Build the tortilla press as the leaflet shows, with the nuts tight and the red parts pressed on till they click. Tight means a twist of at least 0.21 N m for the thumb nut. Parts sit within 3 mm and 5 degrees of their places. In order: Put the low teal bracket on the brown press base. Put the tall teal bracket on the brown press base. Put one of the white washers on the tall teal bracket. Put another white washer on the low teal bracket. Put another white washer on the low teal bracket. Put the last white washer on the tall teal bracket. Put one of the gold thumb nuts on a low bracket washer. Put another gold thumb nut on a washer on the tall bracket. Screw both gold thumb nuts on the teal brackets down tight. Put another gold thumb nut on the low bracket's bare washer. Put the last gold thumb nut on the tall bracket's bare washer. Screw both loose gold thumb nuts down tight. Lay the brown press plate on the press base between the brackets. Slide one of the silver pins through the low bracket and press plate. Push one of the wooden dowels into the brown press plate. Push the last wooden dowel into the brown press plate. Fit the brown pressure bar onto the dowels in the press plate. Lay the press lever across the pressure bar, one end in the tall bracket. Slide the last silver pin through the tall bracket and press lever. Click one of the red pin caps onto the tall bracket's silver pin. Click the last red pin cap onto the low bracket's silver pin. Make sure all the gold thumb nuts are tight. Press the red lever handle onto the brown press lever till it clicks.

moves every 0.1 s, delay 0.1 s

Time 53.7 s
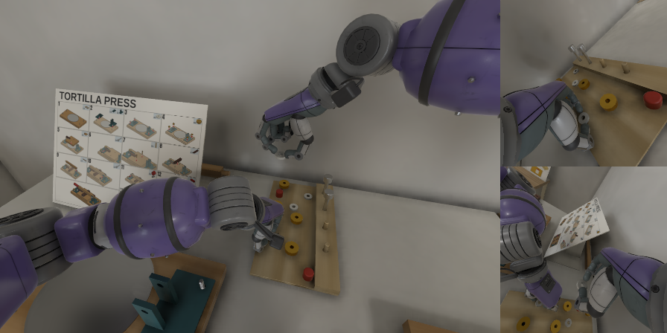C536 R517556344500600500416500554007t518531606i518562608m506544565r490542557e587505276 L513606333500600500446500416013t517473606i518434607m506457574r490460566e425565299

hold
Lt500498500i500504500
Lt500501500i500501500
Lt500499499i500502499m500500498r500500498
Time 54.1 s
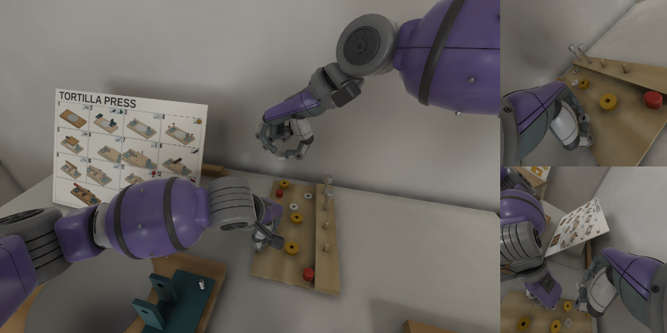C536 R517556344500600500416500554007t518531606i518562608m506544565r490542557e587505276 L513606333500600500446500416009t517471606i518438608m506457574r490460566e425565299

Lt500498499i500503499m500500497r500500497
Lt501496499i501504499m500500497r500500497
Lm500500497r500500497
Lm500500497r500500497
